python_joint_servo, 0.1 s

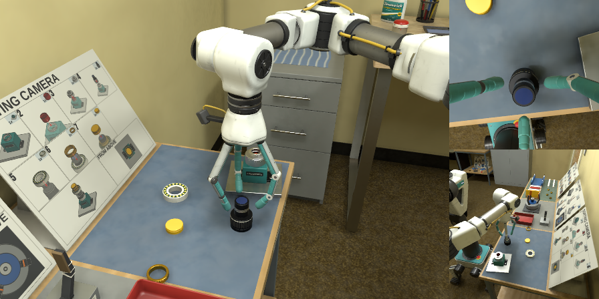R joints 99 51 -86 117 -88 93 15, 447 -145 70, 0 0 -100, -63 -78 -1, 58, tips 0 -35 199, 31 18 199, -30 18 199. Torso joints 247. Base. Camera 319 485 582, 21 -82 -52, -97 -25 0
arm.servo_j([1.722, 0.886, -1.509, 2.034, -1.533, 1.630, 0.262])
arm.gripper.move(0.058)
arm.move_thumb(0.000, -0.035, 0.199)
arm.move_index(0.031, 0.018, 0.199)
arm.move_middle(-0.030, 0.018, 0.199)
torso.move(0.247)
base.move(0.000, 0.000, 0.000)

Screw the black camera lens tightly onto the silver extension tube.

arm.servo_j([1.681, 0.886, -1.538, 2.039, -1.586, 1.585, 0.265])
arm.gripper.move(0.054)
arm.move_thumb(0.000, -0.035, 0.200)
arm.move_index(0.030, 0.017, 0.199)
arm.move_middle(-0.029, 0.018, 0.199)
torso.move(0.245)
